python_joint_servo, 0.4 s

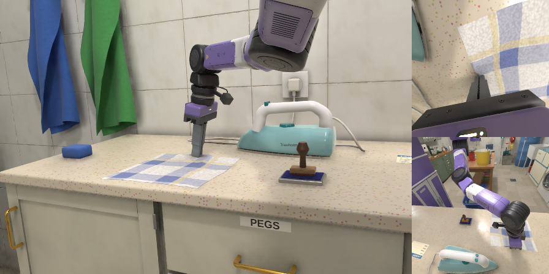R joints 79 73 -73 46 -109 79 -36, 718 -594 15, 20 -4 -98, 3 100 -3, 2. Torso joints 394. Camera 269 273 239, 43 -89 -18, -90 -42 -6
arm.servo_j([1.387, 1.270, -1.279, 0.796, -1.897, 1.374, -0.620])
arm.gripper.move(0.002)
torso.move(0.394)

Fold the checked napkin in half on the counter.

arm.servo_j([1.483, 1.241, -1.350, 1.052, -2.024, 1.332, -0.456])
arm.gripper.move(0.000)
